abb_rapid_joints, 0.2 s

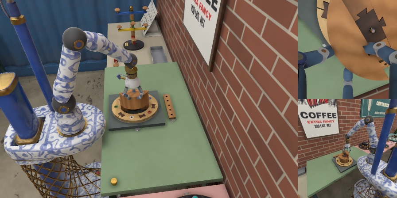R joints -6 16 20 120 -7 44 5, 407 158 186, 2 2 -100, 90 43 2, 51, tips 0 -31 145, 34 19 146, -25 16 145. Torso joints 583. Base. Camera 380 -859 1068, 8 74 -67, 99 -13 -2
MoveAbsJ [-6.5,15.7,19.8,119.9,-6.6,44.2,4.6], vmax, fine, tool0;
g_MoveTo 50.6;
Set_thumb [0.0,-31.3,145.0];
Set_index [34.2,18.8,145.9];
Set_middle [-24.9,15.9,145.0];
Set_torso [582.9];
Set_base [0.0,0.0,0.0];

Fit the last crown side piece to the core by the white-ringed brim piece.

MoveAbsJ [-7.8,19.6,18.7,122.1,-8.9,38.2,7.1], vmax, fine, tool0;
g_MoveTo 35.2;
Set_thumb [1.0,-24.5,143.0];
Set_index [12.1,4.5,137.2];
Set_middle [-14.8,19.2,142.5];
Set_base [0.0,0.1,0.0];
